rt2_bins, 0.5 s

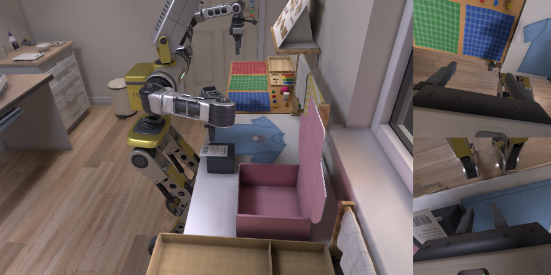R 239 -68 64, 0 0 -100, -3 100 0, 38. L 323 424 310, 0 0 -100, 0 -100 0, 110. Base. Camera 442 -1194 810, -17 82 -55, 99 16 -6

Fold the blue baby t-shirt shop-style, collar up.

0 128 128 127 128 128 128 174 127 128 126 126 129 132 0 128 128 128
